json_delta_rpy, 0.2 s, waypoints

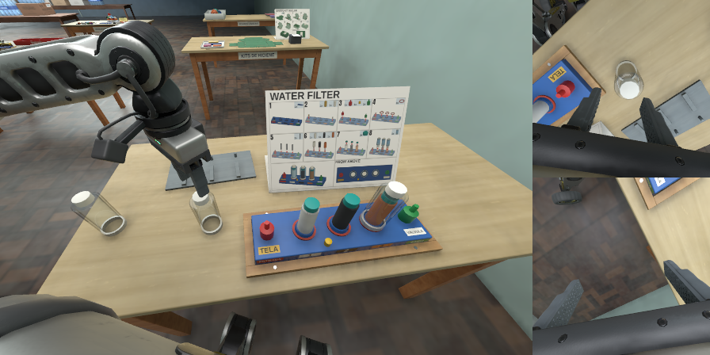R 331 -430 228, 0 0 -100, 100 9 0, 110. L 319 222 200, 0 0 -100, 45 90 0, 53. Base. Head 15 46. Camera 118 21 464, 67 18 -72, 26 -97 0

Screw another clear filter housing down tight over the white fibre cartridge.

{"right": {"position": {"x": -0.5, "y": -0.2, "z": 0.0}, "rotation": {"roll": 0.0, "pitch": -0.1, "yaw": 0.0}}, "left": {"position": {"x": 0.1, "y": -0.5, "z": 0.0}, "rotation": {"roll": 0.1, "pitch": 0.0, "yaw": 0.0}}, "base": {"forward": 0.0, "left": 0.0, "turn_left": 3.6}, "head": {"pan": -0.1, "tilt": -0.1}}
